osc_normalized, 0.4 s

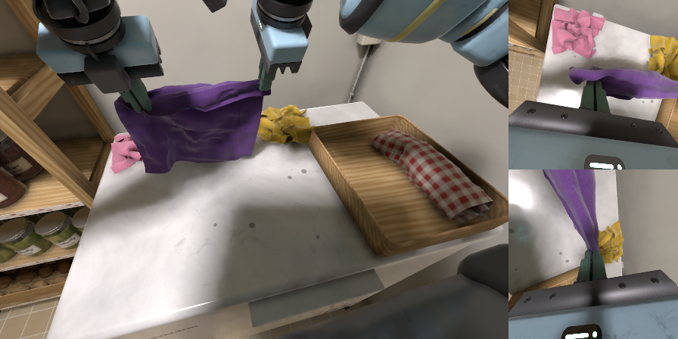R 569 -138 218, 40 2 -92, 92 -1 40, 2. L 554 76 215, 40 -1 -92, -1 -100 0, 2. Base. Camera 212 -21 391, 65 -18 -74, -26 -96 0

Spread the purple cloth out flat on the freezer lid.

[-0.130, -0.010, -0.226, 0.003, 0.134, -0.001, 1.00, -0.164, 0.000, -0.220, -0.003, 0.135, 0.006, 1.00, 0.000, 0.000, 0.000]
